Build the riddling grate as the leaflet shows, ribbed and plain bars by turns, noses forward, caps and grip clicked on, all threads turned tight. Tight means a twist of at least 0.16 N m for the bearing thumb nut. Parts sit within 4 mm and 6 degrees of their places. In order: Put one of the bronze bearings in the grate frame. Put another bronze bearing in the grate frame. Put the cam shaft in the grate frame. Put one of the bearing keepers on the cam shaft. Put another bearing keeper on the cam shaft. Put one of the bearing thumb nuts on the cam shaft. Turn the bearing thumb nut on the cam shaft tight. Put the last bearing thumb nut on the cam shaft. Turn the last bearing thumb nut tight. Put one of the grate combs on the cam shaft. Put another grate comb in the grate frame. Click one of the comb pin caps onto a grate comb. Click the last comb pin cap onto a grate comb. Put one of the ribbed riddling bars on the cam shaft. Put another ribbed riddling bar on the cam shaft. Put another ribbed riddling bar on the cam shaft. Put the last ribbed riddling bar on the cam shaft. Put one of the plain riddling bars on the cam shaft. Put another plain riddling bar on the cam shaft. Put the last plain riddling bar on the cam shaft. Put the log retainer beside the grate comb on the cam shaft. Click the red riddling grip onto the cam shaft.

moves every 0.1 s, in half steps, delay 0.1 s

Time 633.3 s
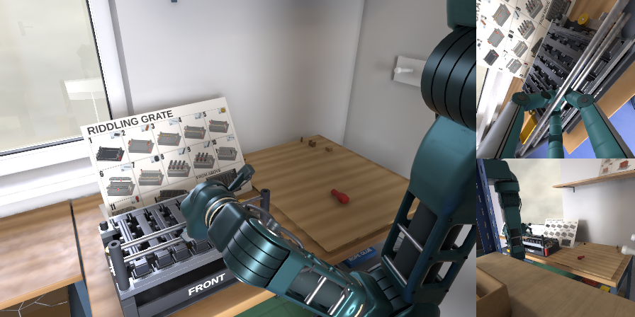C528 R479596372466568565533573440000t500494649i505503652m495503652e559605333

R501496498
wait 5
Rt500519487m531482472
Ri469482471
Rt500517487i471483472m529483473
R501500498t500507494i486492489m514492489
Rt500498500i502501500m498501500
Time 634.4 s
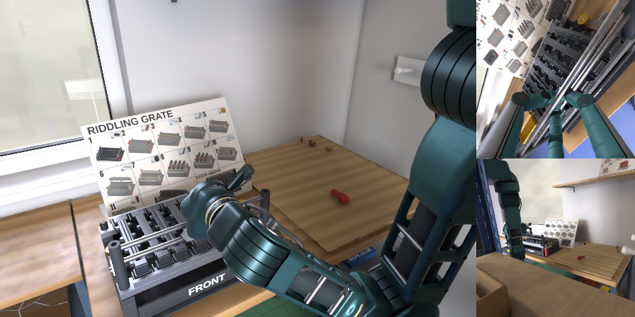C528 R479596372466568565533573440000t500494649i505503652m495503652e559605333

Rt500497500i503502500m496502500
Rt500496500i504502500m496502500
Ri503502500m497502500
Rt500494501i507504500m494504500
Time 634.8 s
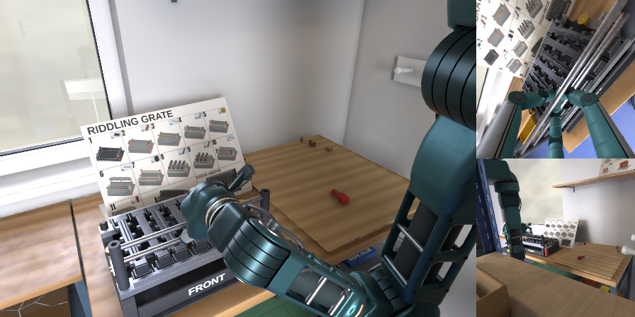C528 R479596372466568565533573440004t500490649i509505652m491505652e559605333

R503498499t500487503i511507501m489506501
R504496495
R502496494t500493502
R502498494t500499501
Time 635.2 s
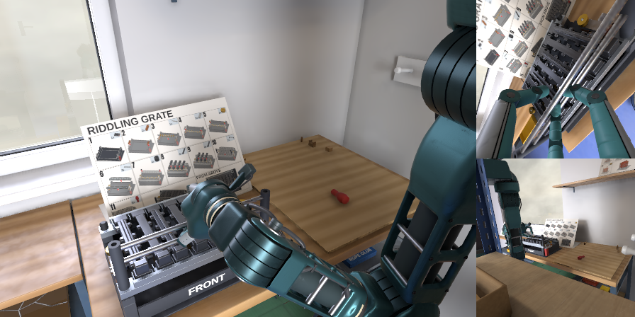C528 R479595371466568565533573440025t500478651i518510652m483510652e559605333

R502498496m497502501
Ri502501500
hold
Ri499500500
hold
Rm499500500
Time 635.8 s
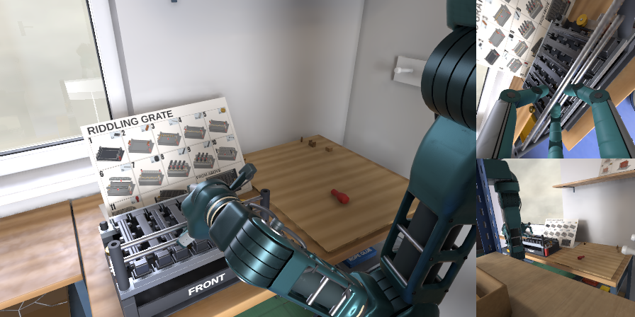C528 R480595371466568565533573440028t500478652i520511653m481511652e559605332

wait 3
R500502500m500500501
hold
hold
R503494493
R508486486
R510482482
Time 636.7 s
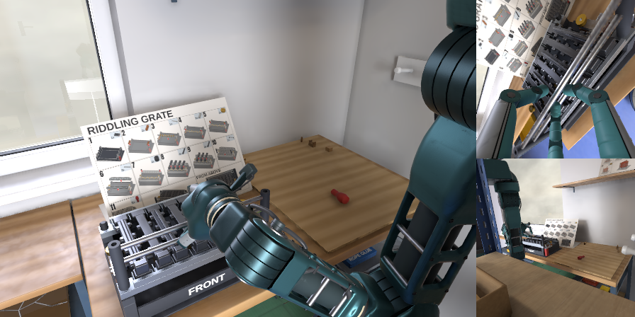C528 R480594370466569565533573440028t500478652i519511653m481511653e559605332

R509484484
R504488491
hold
R500500500
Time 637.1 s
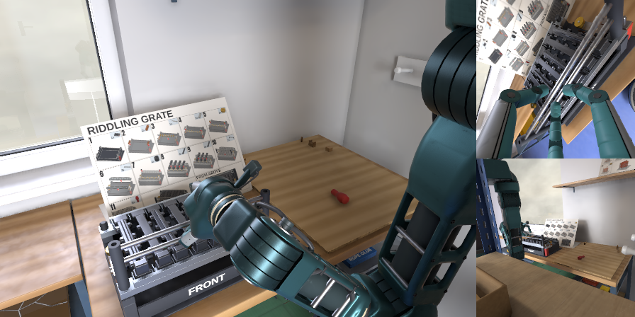C528 R481592367466568565533573440028t500478652i519511653m481511653e558605332

hold
hold
R500494500
R500484500e500484500
R500472500e502468501
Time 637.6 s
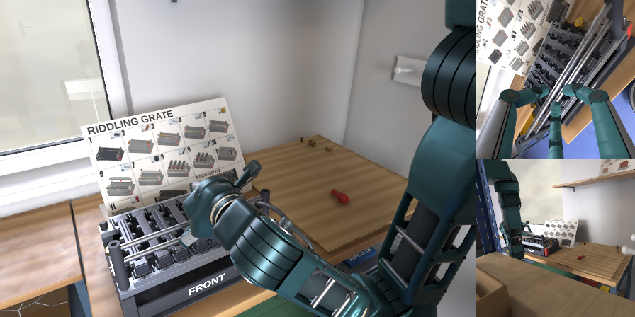C528 R481591367466568565533573440028t500478652i519511653m481511653e557605332

R500460500e504458502
R500452500e498456499
R500442500e492454499
R500448500e494454498
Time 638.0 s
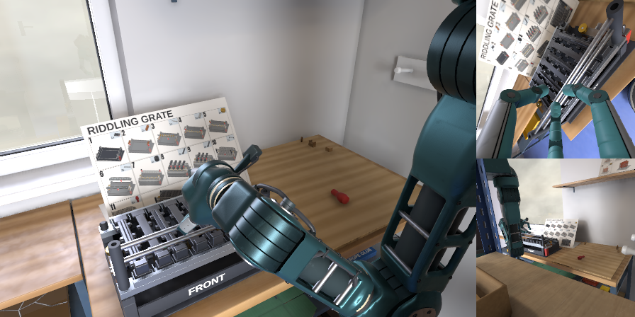C528 R481583367466568565533573440028t500478652i519511653m481511653e557598331

R500456500e500456500
R500458500e502456501
R500456500e502456501
R500456500e500456500
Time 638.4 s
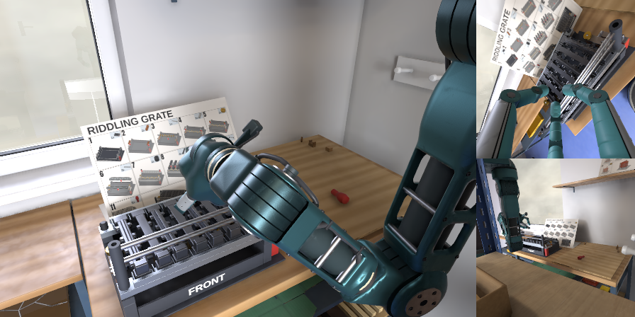C528 R481573367466569565533573440028t500478652i519511653m481511653e556588331

R500456500e500456500
R500454500e500456500
R500454500e500456500
R500456500e502456501
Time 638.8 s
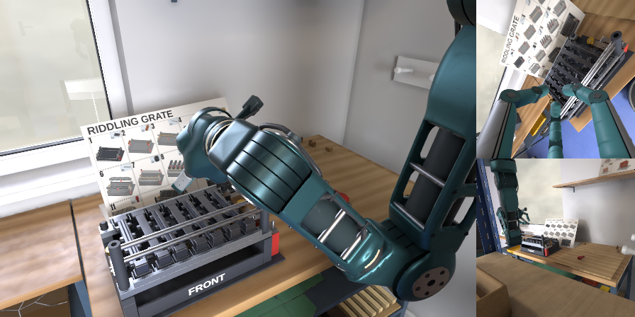C528 R481564367466568565533573440028t500478652i519511653m481511653e556579331

R500456500e502456501
R500456500e502456501
R500456500e502456501
R500456500e502456501
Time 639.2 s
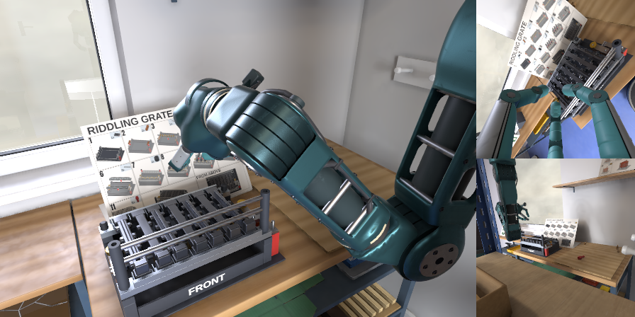C528 R481554367466568565533573440028t500478652i519511653m481511653e556570331

R500458500e502456501
R500462500e506458502
R500474500e510462502
R502486501e508478501
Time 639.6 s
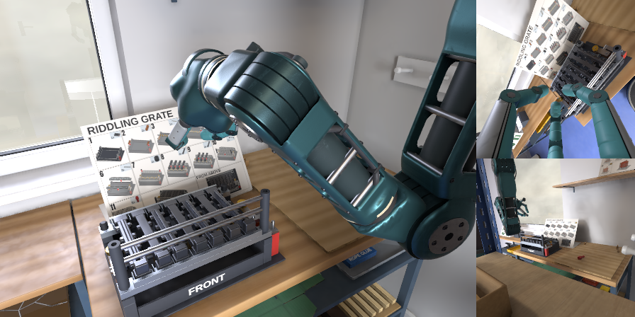C528 R481546367466568565533573440028t500478652i519511653m481511653e557560331

hold
R500498500
hold
hold
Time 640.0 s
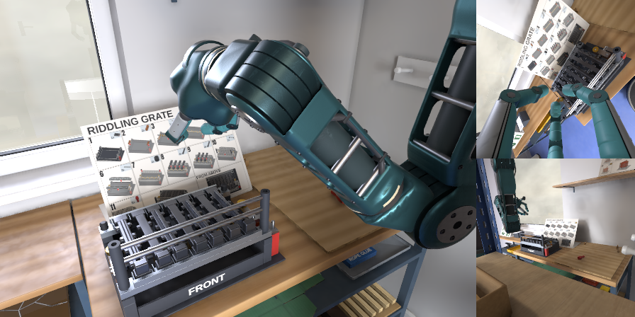C528 R482544367466568565533573440028t500478652i519511653m481511653e558558332

hold
R511490509499502506500t500494501i505503500m495503500
R525480522498506510500t500493501i506504500m494504500
R541478537498512510500
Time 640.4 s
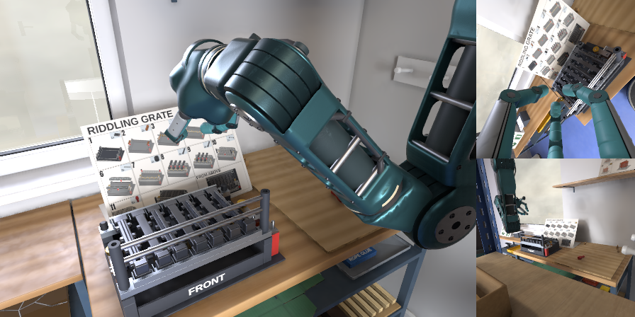C528 R482543368466568565532573440029t500477652i520511653m480511653e558558332

R550480550499516508500t500497500
R559486566496524509500
R564488580495530511500
R564492589494534515500
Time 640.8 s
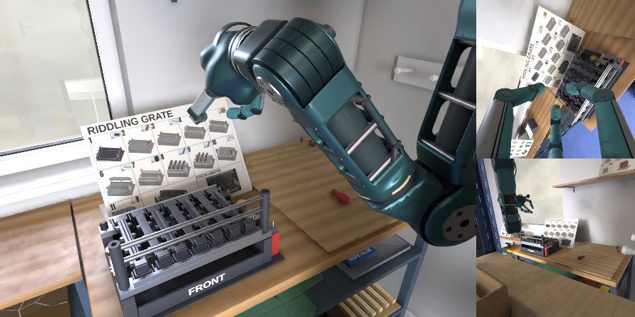C528 R492539378468567567520574435042t500471653i525515653m475514653e562558333

R563494592493536517500
R559496595492538523500
R557494596493538527500
R557496596491536531500
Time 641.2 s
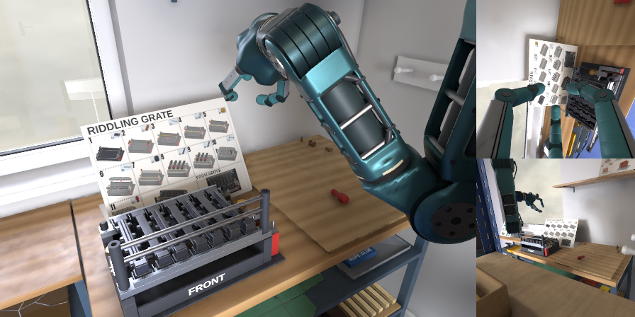C528 R505538397477568570494570429042t500471653i525515653m475515653e563558334

R558496599491536537500
R560498598492534544500
R564502595494534550500
R565506587494532554500
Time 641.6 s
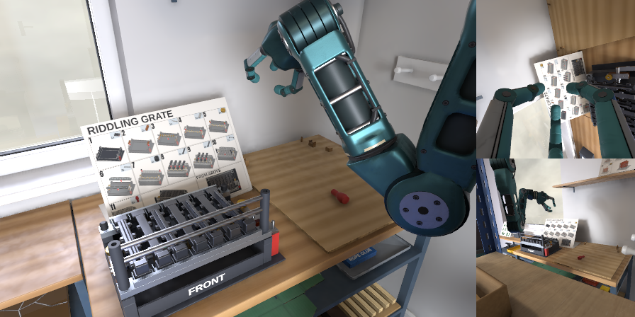C528 R517538417476567570459559430042t500471653i525515653m475515653e561558338

R566512580493528556500
R563518571493526558500
R559524560492526560500
R556530548489524561500
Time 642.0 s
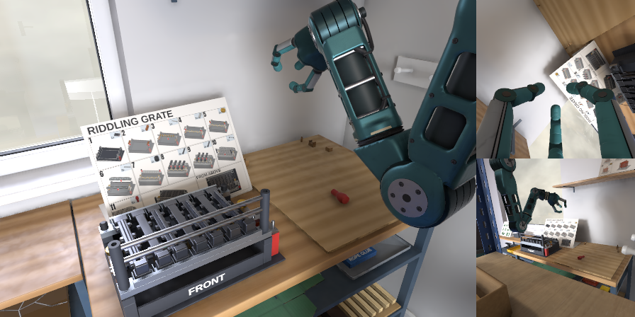C528 R531540433466559573427532439042t500471653i525515653m475515653e562558341

R553532540490522559500
R549532532490522559500
R545536526490522559500
R541538520487522560500
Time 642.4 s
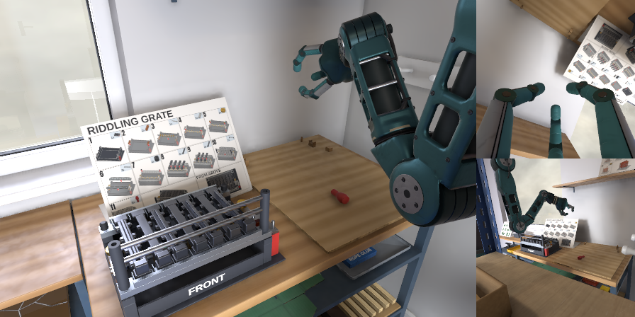C528 R541546442454547575413492452042t500471653i525515653m475515653e565558340

R538538514487522560500
R535536511488522558500
R532538507488524558500
R529536504486524557500
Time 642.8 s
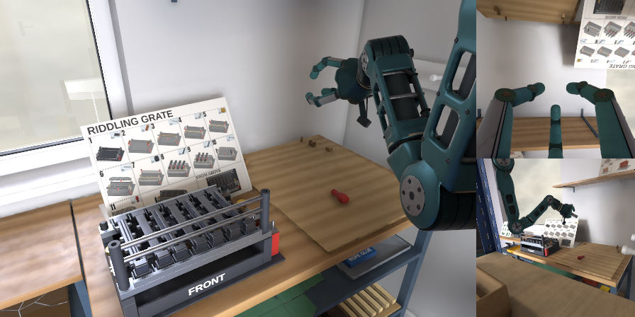C528 R549553446449532580419451467042t500471653i525515653m475515653e567558336

R527536503486522559500
R526536500486522559500
R524536499486524557500
R520534498486524557500
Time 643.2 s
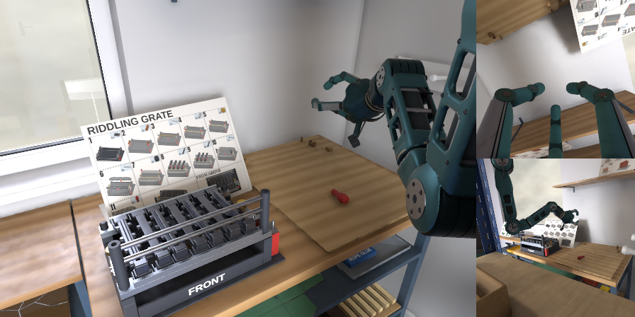C528 R555561447452518586444419485042t500471653i525515653m475515653e567558333

R519534495486524557500
R518534494486524557500
R518532494486524557500
R518532494486524559500
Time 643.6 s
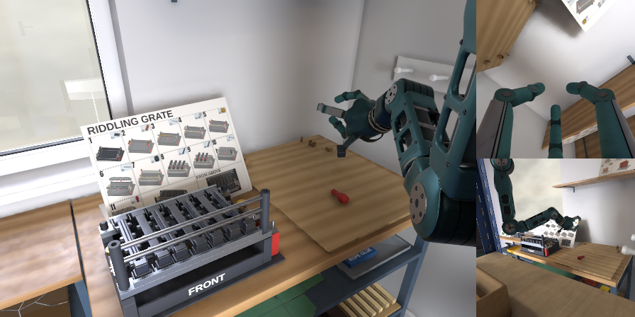C528 R559567446462508592481402501042t500471653i525515653m475515653e566558330

R516532494484524558500
R513532495484524556500
R513530495484526556500
R514530493484526556500
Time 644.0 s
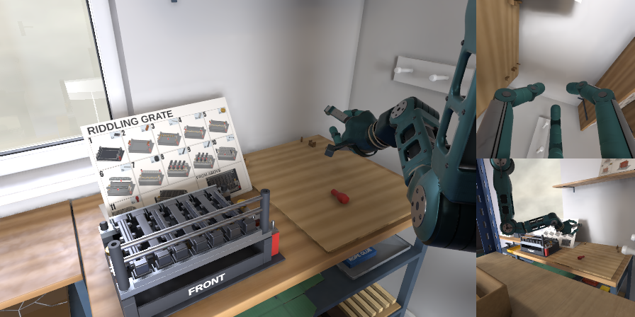C528 R563574445476505597524404511042t500471653i525515653m475515653e565558327

R512530492484524556500
R510530491484524556500
R509528493484524558500
R511526494484524558500
